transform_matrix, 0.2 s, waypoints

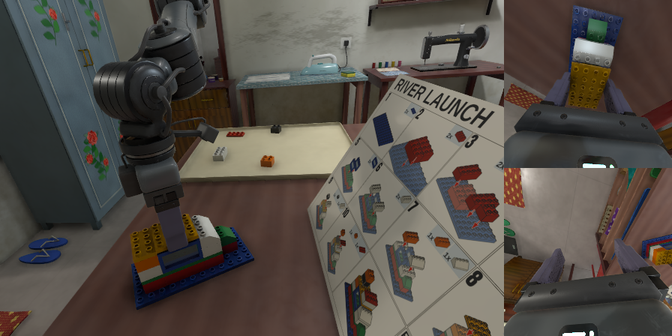R 281 -145 212, 0 0 -100, 0 100 0, 94. L 434 153 87, 0 0 -100, 100 9 0, 63. Base. Camera 809 172 351, -85 28 -45, 35 93 -9
right matrix: -1.000 0.000 0.001 0.281 0.000 1.000 0.001 -0.145 -0.001 0.001 -1.000 0.212; gripper: 0.094
left matrix: -0.090 0.996 -0.002 0.434 0.996 0.090 0.003 0.153 0.003 -0.002 -1.000 0.087; gripper: 0.063
base: 0.000 0.000 0.000

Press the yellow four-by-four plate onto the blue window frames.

right matrix: -1.000 0.000 0.000 0.280 0.000 1.000 0.000 -0.146 0.000 0.000 -1.000 0.212
left matrix: -0.090 0.996 -0.003 0.429 0.996 0.090 0.002 0.153 0.003 -0.002 -1.000 0.073; gripper: 0.052
